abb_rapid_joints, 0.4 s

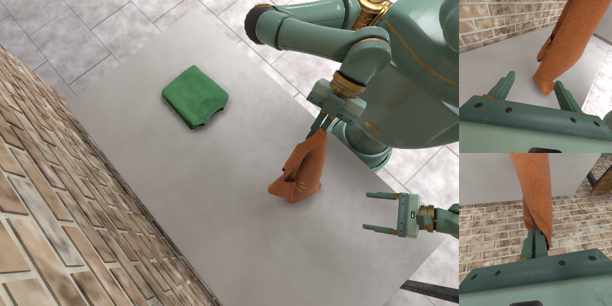R joints 109 29 -61 121 121 -133 122, 452 -77 1298, 69 15 -71, -20 98 0, 3. L joints 41 75 -48 139 76 -35 16, 409 154 1072, 50 -73 -47, -82 -57 1, 80. Torso joints 364. Base. Camera 729 3 1979, -16 -26 -95, -74 67 -6
T_ROB_R: MoveAbsJ [108.7,28.6,-61.5,120.5,121.1,-132.7,122.0], vmax, fine, tool0;
T_ROB_R: g_MoveTo 3.0;
T_ROB_L: MoveAbsJ [41.1,74.8,-48.4,138.7,75.9,-34.5,15.9], vmax, fine, tool0;
T_ROB_L: g_MoveTo 79.7;
Set_torso [364.3];
Set_base [0.0,0.0,0.0];

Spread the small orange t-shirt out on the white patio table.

T_ROB_R: g_MoveTo 5.0;
Set_base [0.3,0.0,0.0];
